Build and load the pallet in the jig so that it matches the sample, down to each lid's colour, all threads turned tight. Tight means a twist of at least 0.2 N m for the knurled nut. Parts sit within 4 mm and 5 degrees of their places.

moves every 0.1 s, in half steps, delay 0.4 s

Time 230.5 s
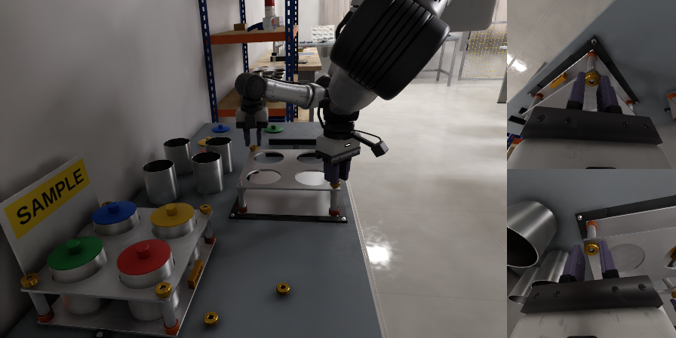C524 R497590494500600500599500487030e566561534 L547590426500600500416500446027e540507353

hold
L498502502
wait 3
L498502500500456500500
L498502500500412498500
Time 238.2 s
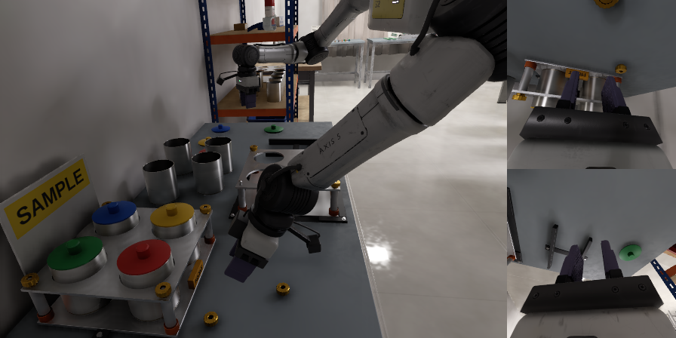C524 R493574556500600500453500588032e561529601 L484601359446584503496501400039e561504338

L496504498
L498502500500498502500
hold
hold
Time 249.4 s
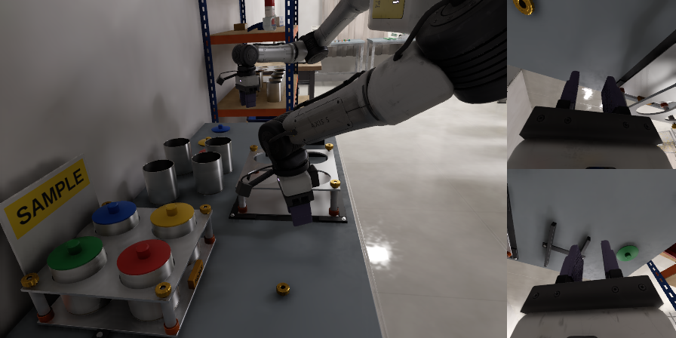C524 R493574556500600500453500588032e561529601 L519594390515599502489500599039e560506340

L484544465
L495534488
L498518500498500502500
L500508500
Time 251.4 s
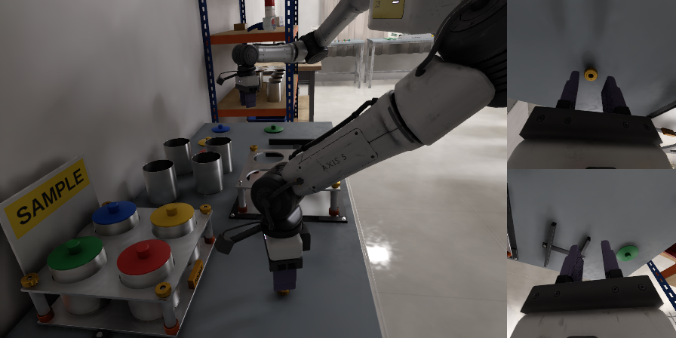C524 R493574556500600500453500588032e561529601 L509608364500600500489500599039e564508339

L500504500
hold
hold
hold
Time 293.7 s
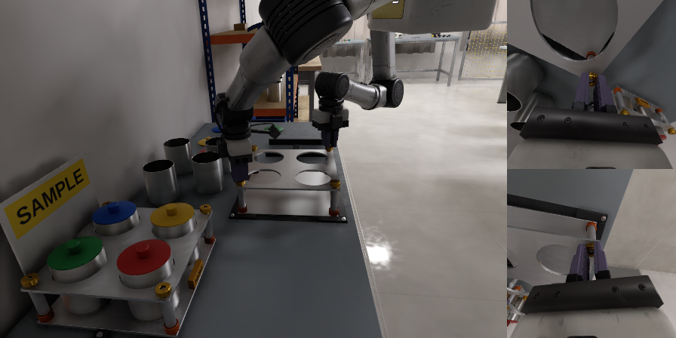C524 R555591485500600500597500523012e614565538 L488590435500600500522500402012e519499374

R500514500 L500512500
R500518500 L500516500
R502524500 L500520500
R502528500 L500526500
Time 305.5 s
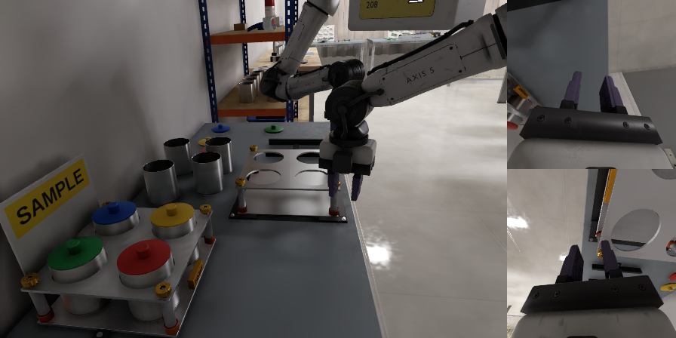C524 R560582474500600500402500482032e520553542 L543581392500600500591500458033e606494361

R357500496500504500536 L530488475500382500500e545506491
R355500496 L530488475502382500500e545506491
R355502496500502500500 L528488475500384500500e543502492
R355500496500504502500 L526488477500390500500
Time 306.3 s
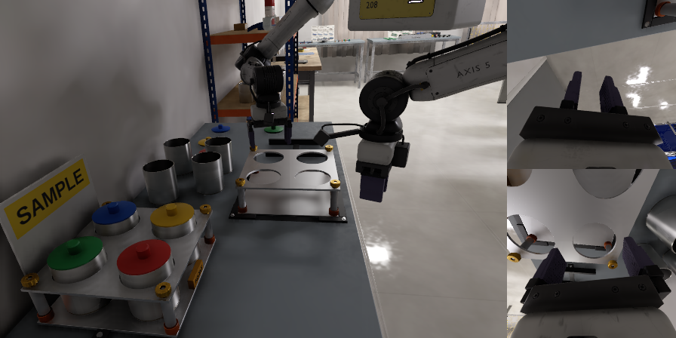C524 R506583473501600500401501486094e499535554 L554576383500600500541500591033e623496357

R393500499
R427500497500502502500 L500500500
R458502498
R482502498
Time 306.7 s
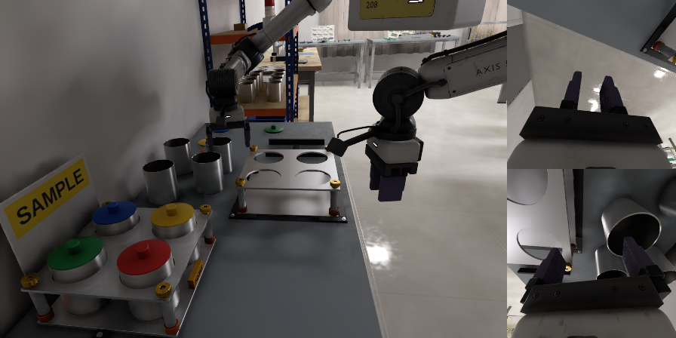C524 R473583472500600500401500488094e492527551 L558574380500600500494500600033e630497357

hold
R500500500
hold
hold
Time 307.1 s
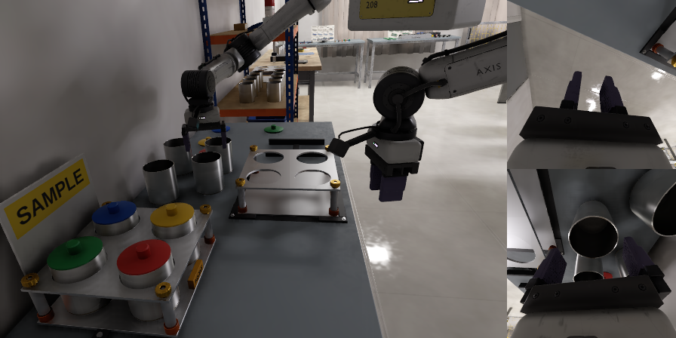C524 R462583472500600500401500489094e491525548 L558574380500600500494500600033e630497357

R500514500
R500528500
R502542498
R500548498
R500544500
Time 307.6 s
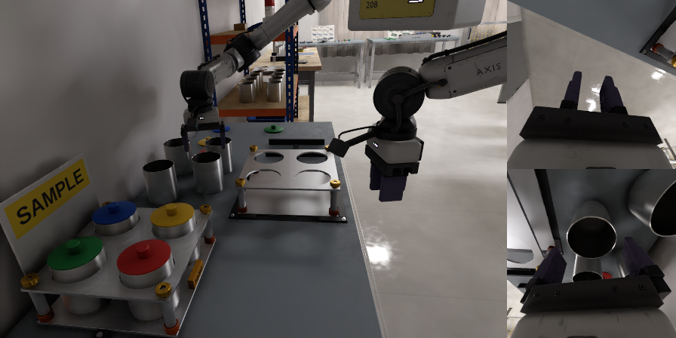C524 R462584472500600500401500489094e491526548 L558574380500600500495500600033e630497357

R500534502
R500518500
hold
hold
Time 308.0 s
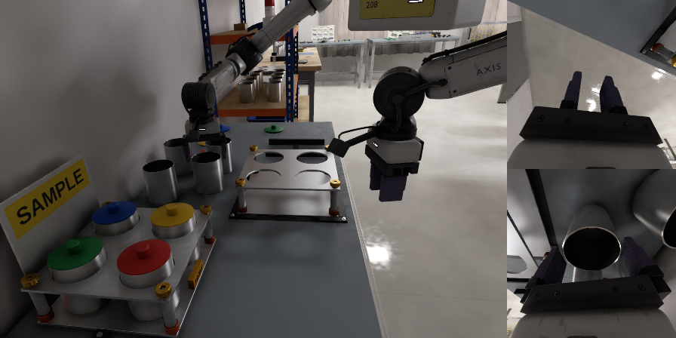C524 R462592472500600500401500489094e492528546 L558574380500600500495500600033e630497357

hold
R500500500500500500482
hold
hold
hold
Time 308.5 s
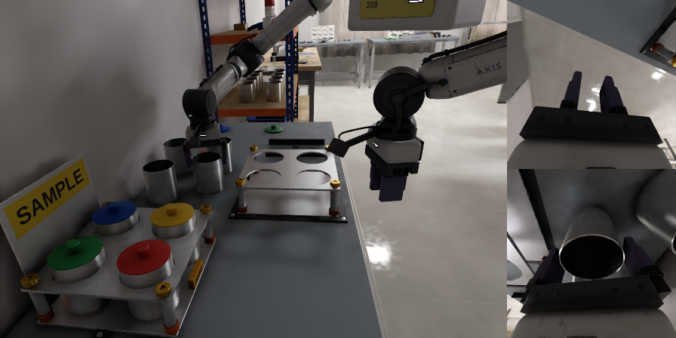C524 R462595472500600500401500489094e493530545 L558574380500600500495500600033e630497357

hold
hold
R500498500
R500486500
R502468502
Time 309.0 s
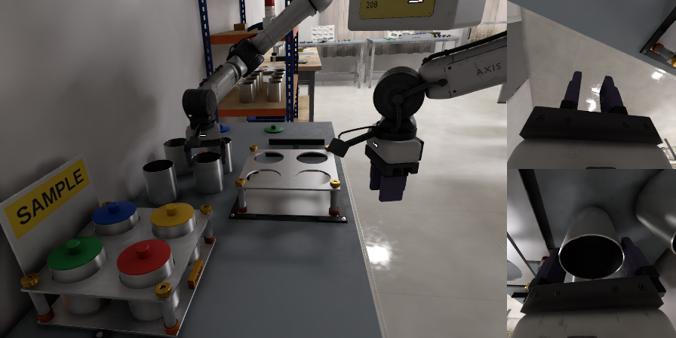C524 R462595472500600500401500489087e493530545 L558574380500600500495500600033e630497357

R504434502
R512404501
R539386504
R569386507
R602410514e494482537
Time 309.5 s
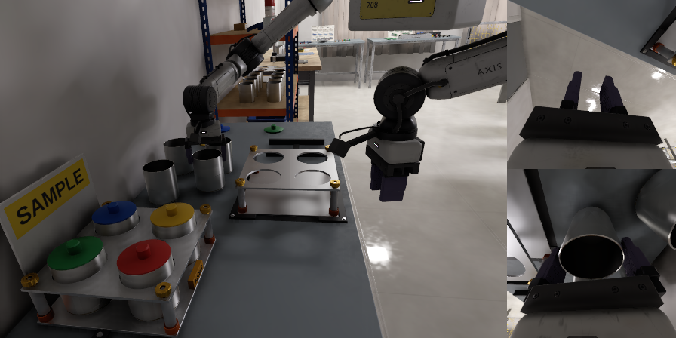C524 R463589472500600500401500489087e492528547 L558574380500600500495500600033e630497357

R624434516e503494532
R635458519e512510523
R634474517500500498500e516520515
R614496515e519524506
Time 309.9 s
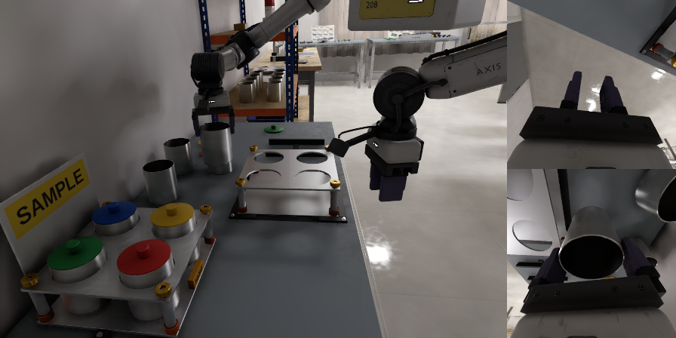C524 R473570473499600500401499489087e490524553 L558574380500600500495500600033e630497357

R586514512e518524502
R549526505
R520528502
R504514500
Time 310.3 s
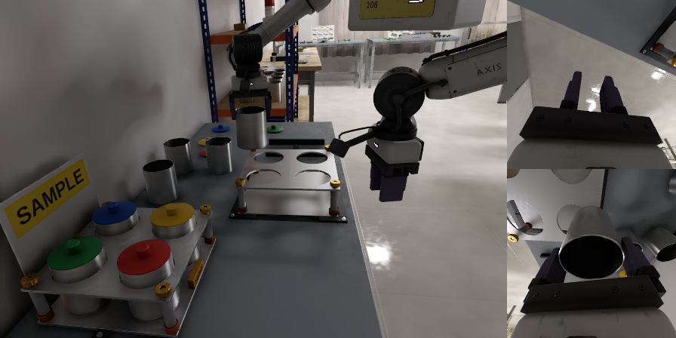C524 R499562477499600500401499489087e492525558 L558574380500600500495500600033e630497357

hold
hold
hold
hold
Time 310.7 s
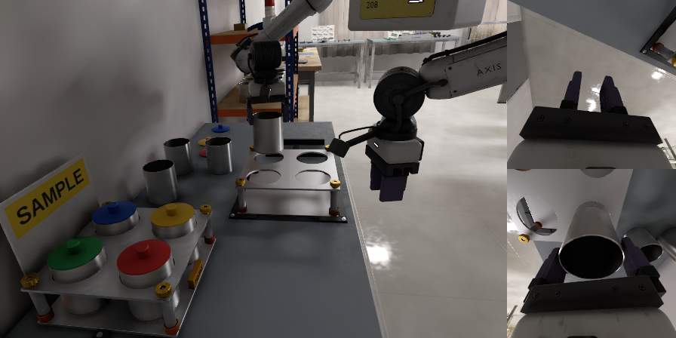C524 R508568478500600500401500489087e495529558 L558574380500600500495500600033e630497357

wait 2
R498506500
R498514500
R498518500
R498516498
R498514498
R500512498
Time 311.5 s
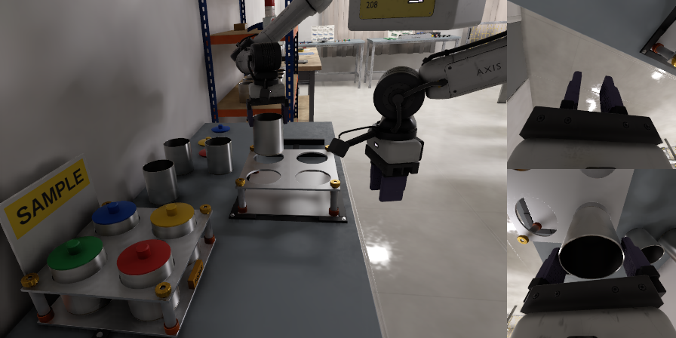C524 R508570478500600500401500489087e496530559 L558574380500600500495500600033e630497357

R500510500
R500508500
R498504500
hold
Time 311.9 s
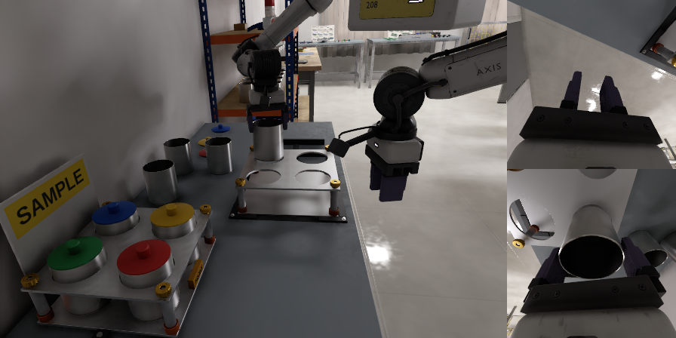C524 R508573478500600500401500489087e496531559 L558574380500600500495500600033e630497357

hold
hold
R500506500
R500518500
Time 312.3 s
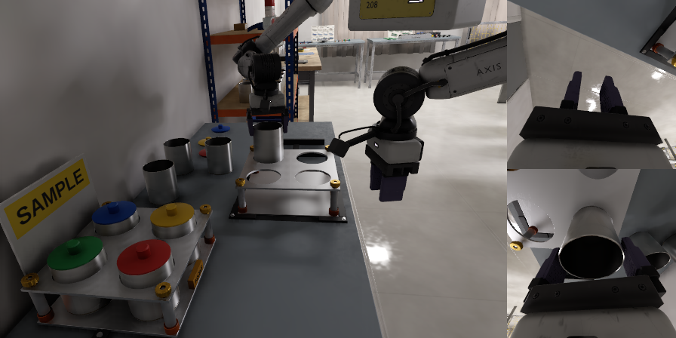C524 R508575478500600500401500489087e497531559 L558574380500600500495500600033e630497357

R500534500
R500546500
R500554498
R500552498
R498538498
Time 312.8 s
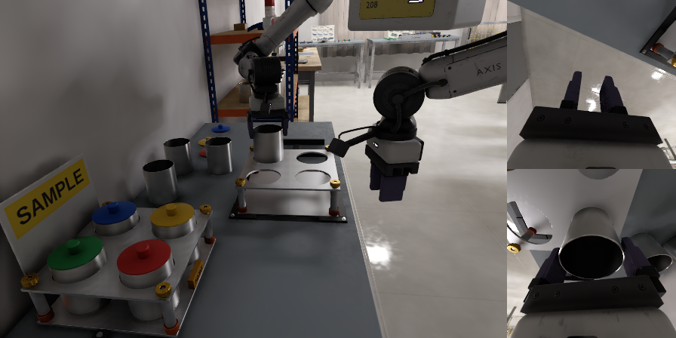C524 R508578478500600500401500489087e498532559 L558574380500600500495500600033e630497357

R498526500
R500516502
R500512502500500500510
R500504500
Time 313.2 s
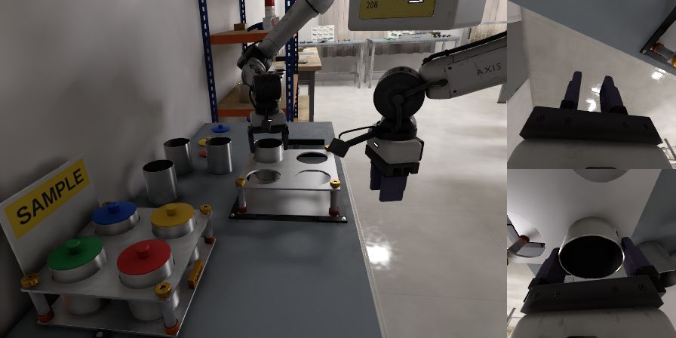C524 R508590478500600500401500489087e500535559 L558574380500600500495500600033e630497357

hold
hold
hold
hold
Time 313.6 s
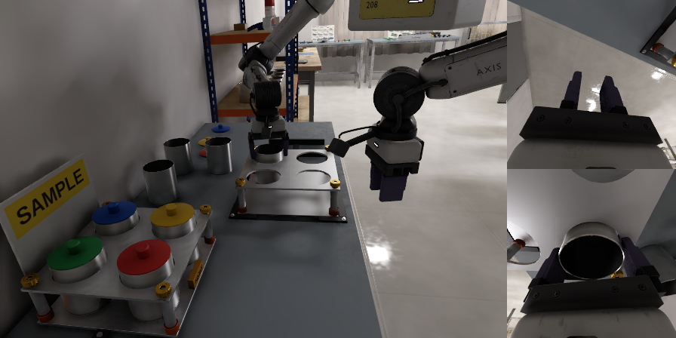C524 R508593478500600500401500489087e502537559 L558574380500600500495500600033e630497357

R500488500
R500472500
R498448500
R492436505
R474446519500504500500
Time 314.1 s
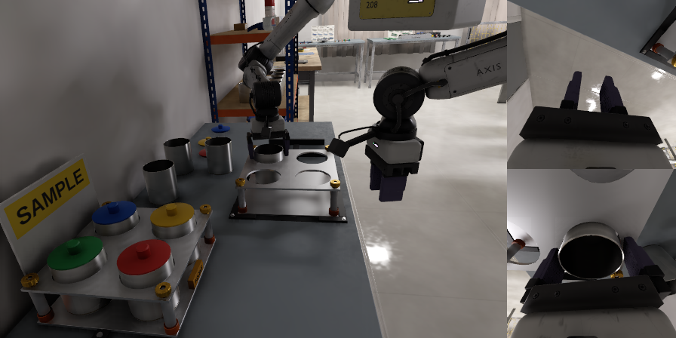C524 R508593478500600500401500489094e502537559 L558574380500600500495500600033e630497357

R449468533500510500500
R421492554502516500500
R400504566502518500500
R389510575500520500500
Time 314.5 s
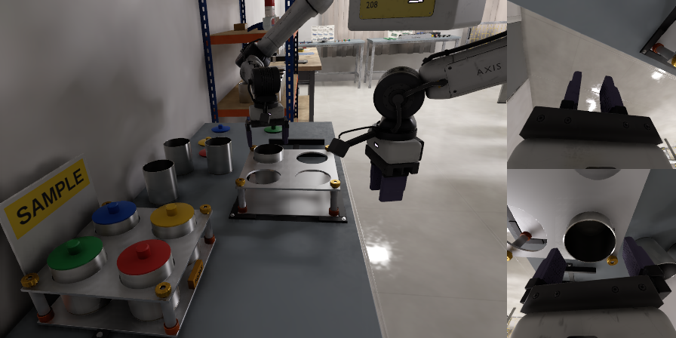C524 R506582479500600499400500490094e498532561 L558574380500600500495500600033e630497357

R389510575500520500500
R400508566500518500500
R417506555500516500500
R442506538500512500500
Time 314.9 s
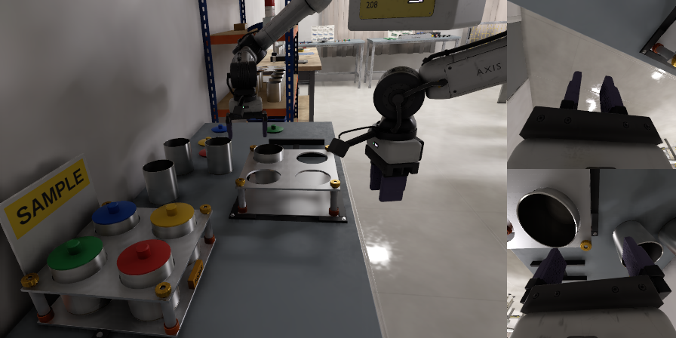C524 R490581490500600500400500500094e497527569 L558574380500600500495500600033e630497357

R464504524
R485502510500502502500
hold
hold
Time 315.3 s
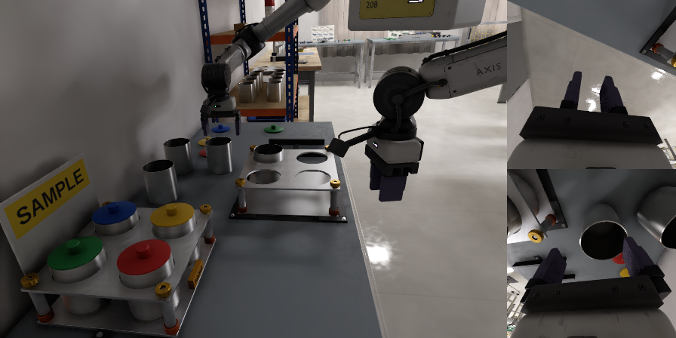C524 R470583503501600500401500513094e496520578 L558574380500600500495500600033e630497357

hold
hold
R500514502
R498528502
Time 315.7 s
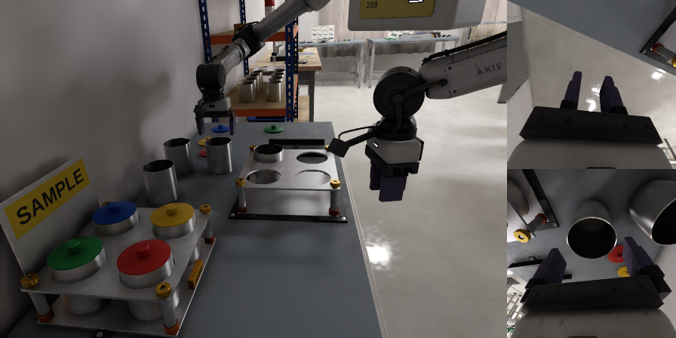C524 R467583505500600500401500515094e496518579 L558574380500600500495500600033e630497357

R500542502
R502546500
R502544500
R500532500
R498518500
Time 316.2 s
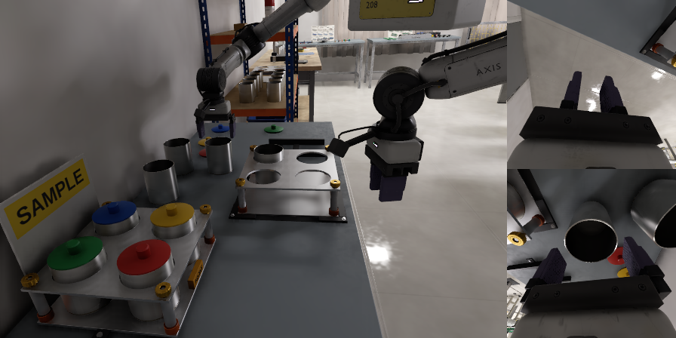C524 R467587505500600500401500515094e496519579 L558574380500600500495500600033e630497357

hold
R500500500
hold
hold
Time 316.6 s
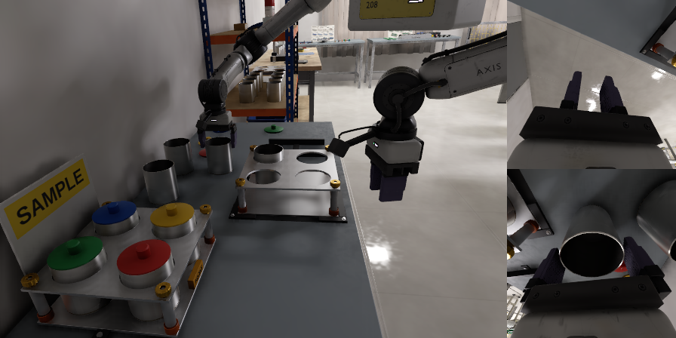C524 R467595505500600500401500515094e498523577 L558574380500600500495500600033e630497357

R500500500
R500500500500500500482
hold
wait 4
R500494500
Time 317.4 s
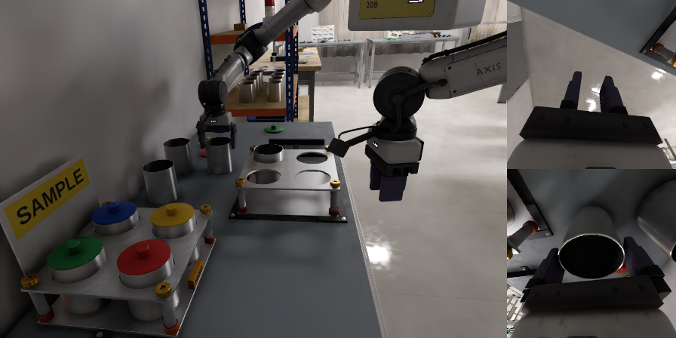C524 R467595505500600500401500515089e498523577 L558574380500600500495500600033e630497357

R500482500
R500456498
R498424496
R504396483498500500500
R517382466e476462500
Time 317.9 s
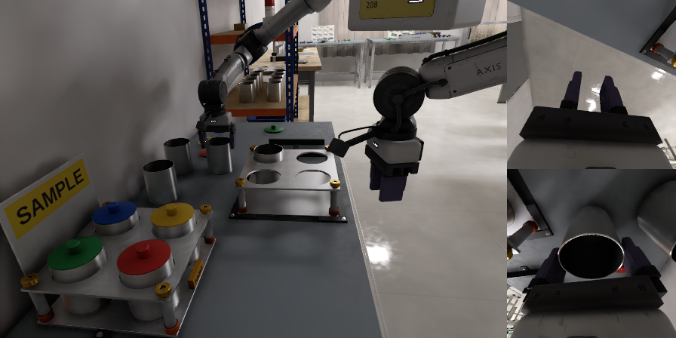C524 R467595505500600500401500515089e498523577 L558574380500600500495500600033e630497357

R534388440
R550408417500500500500
R562438395
R569466385
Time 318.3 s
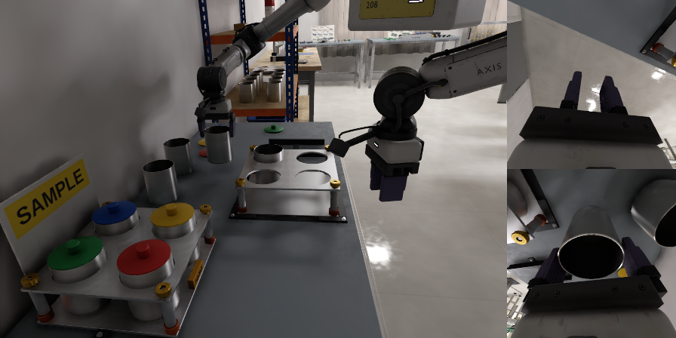C524 R468582504500600500401500515089e496518579 L558574380500600500495500600033e630497357

R570482380
R572490378
R570492380
R571492384
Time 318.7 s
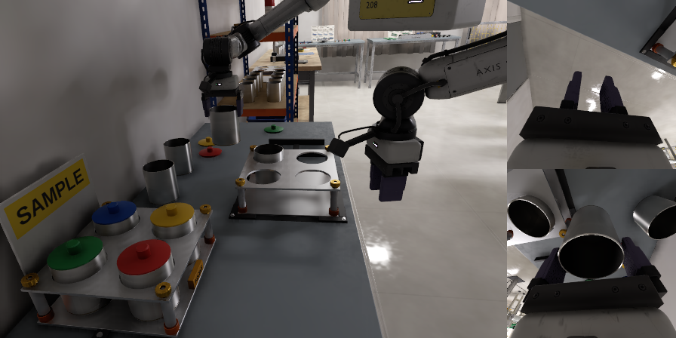C524 R477563489500600500401500515089e491518569 L558574380500600500495500600033e630497357

R562502399
R548518419
R531530449
R516530476
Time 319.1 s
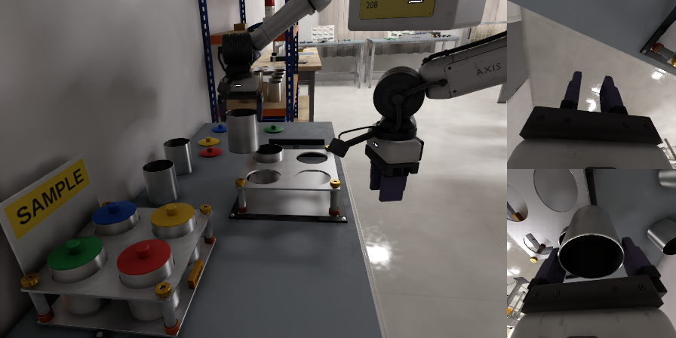C524 R492561464500600501401500515089e491526545 L558574380500600500495500600033e630497357

R503522494
hold
hold
hold
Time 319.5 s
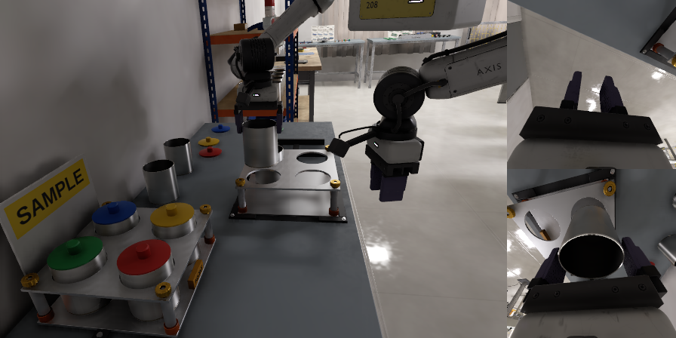C524 R503565447500600500401500515089e495531527 L558574380500600500495500600033e630497357

hold
hold
hold
hold
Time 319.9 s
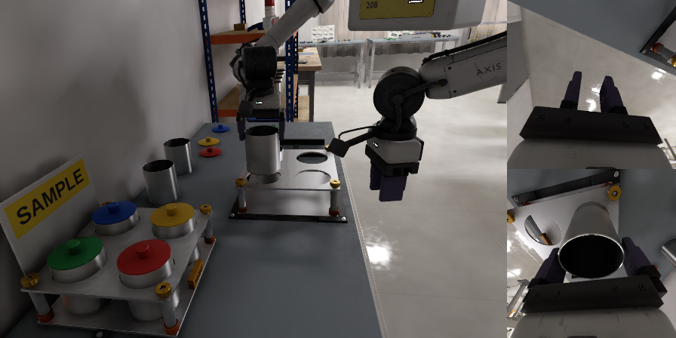C524 R504568446500600500401500515089e496532527 L558574380500600500495500600033e630497357

R500506500
R500514502
R500520502
R498518502
R498514500
R498510500
R500510500
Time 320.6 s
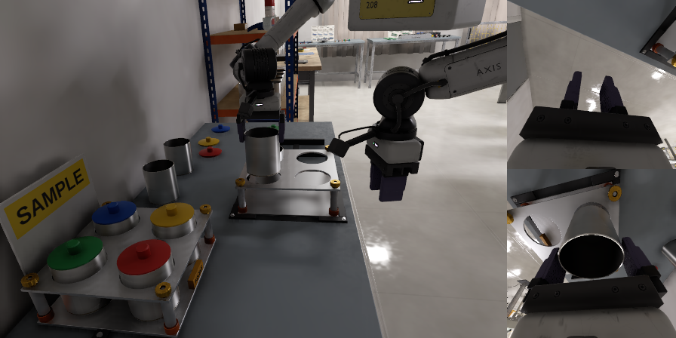C524 R504570446500600500401500515089e497533527 L558574380500600500495500600033e630497357

R500510500
hold
hold
hold
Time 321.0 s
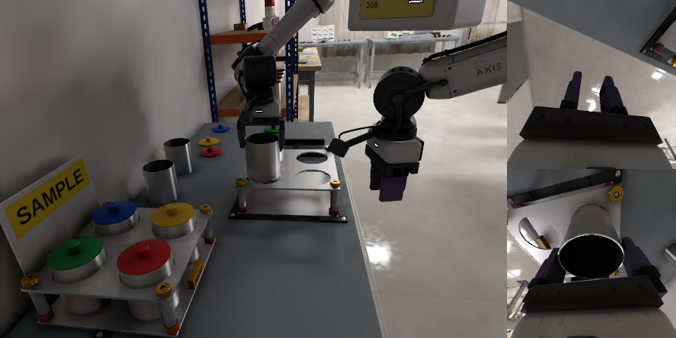C524 R503574446500600500401500515089e498534528 L558574380500600500495500600033e630497357

hold
hold
R498506500
R498518500
R500536500
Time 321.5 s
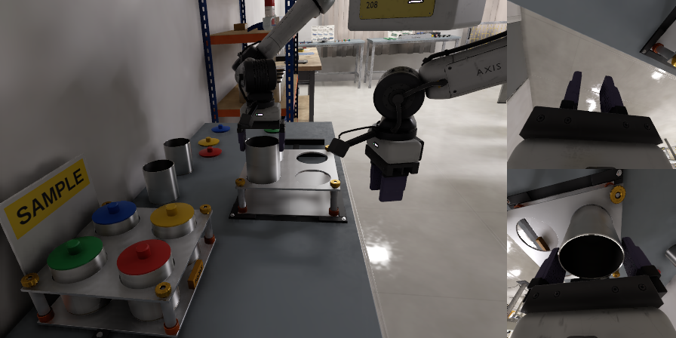C524 R503575446500600500401500515089e498534528 L558574380500600500495500600033e630497357

R502546498
R500554498
R500552498
R500540500
R500526498
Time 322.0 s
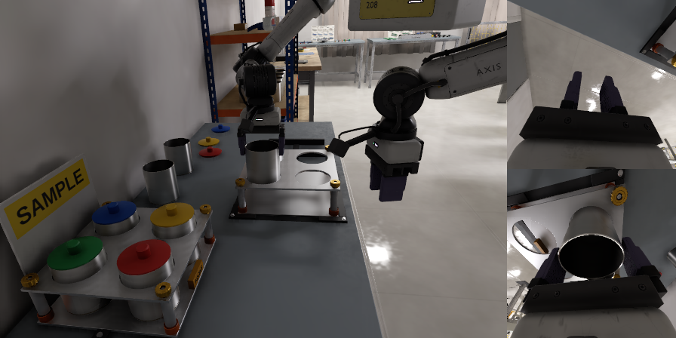C524 R503581446500600500401500515089e500536528 L558574380500600500495500600033e630497357

R498514498
R498512500500500500510
hold
hold
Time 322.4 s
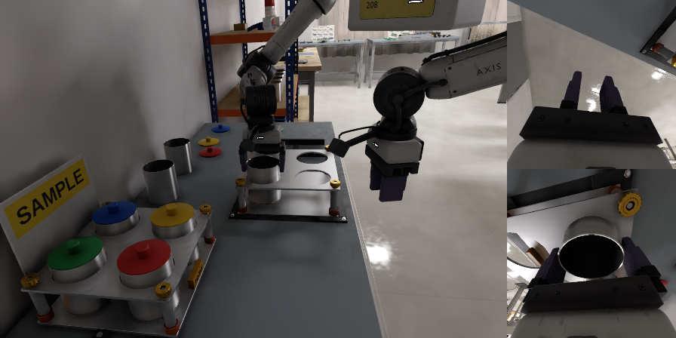C524 R503591446500600500401500515089e502539528 L558574380500600500495500600033e630497357

hold
hold
hold
hold
